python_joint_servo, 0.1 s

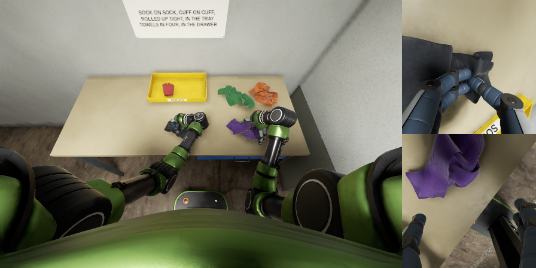R joints 16 -1 122 31 -94 136, 466 -275 973, 0 0 -100, -79 -61 0, 126, tips 0 -75 145, 12 74 147, -12 74 146. L joints -27 16 70 -70 -95 -84, 566 164 860, 17 48 -86, 30 81 51, 0, tips 0 7 145, 12 -5 147, -12 -5 147. Torso joints 688. Base. Head 0 63. Camera 97 -1 1674, 45 0 -89, 0 -100 0
right.servo_j([0.286, -0.024, 2.133, 0.546, -1.637, 2.372])
right.gripper.move(0.126)
right.move_thumb(0.000, -0.075, 0.145)
right.move_index(0.012, 0.074, 0.147)
right.move_middle(-0.012, 0.074, 0.146)
left.servo_j([-0.478, 0.277, 1.221, -1.222, -1.665, -1.461])
left.gripper.move(0.000)
left.move_thumb(0.000, 0.007, 0.145)
left.move_index(0.012, -0.005, 0.147)
left.move_middle(-0.012, -0.005, 0.147)
torso.move(0.688)
base.move(0.000, 0.000, 0.000)
head.move(0.000, 1.100)

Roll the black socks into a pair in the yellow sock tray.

right.move_thumb(0.000, -0.075, 0.146)
left.servo_j([-0.395, 0.257, 1.314, -1.046, -1.606, -1.549])
left.move_thumb(0.000, -0.016, 0.132)
left.move_index(0.012, 0.014, 0.137)
left.move_middle(-0.012, 0.014, 0.137)
head.move(0.001, 1.099)
